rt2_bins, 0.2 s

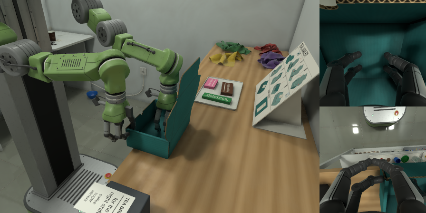R 447 -149 850, 0 1 -100, 3 100 1, 0, tips 19 -8 146, 18 5 146, -18 49 149, -18 17 128. L 548 28 818, 1 -1 -100, 5 100 -1, 51, tips 18 33 147, 18 -34 147, -18 -34 147, -18 34 147. Base. Camera 783 -632 1317, -32 80 -51, 92 39 2

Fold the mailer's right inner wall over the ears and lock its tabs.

0 127 127 130 128 128 128 255 128 128 128 128 128 128 128 128 128 128 128 128 128 128 128 128 128 128 129 128 129 127 128 128 128 128 129 128 128 128 128 128 128 128
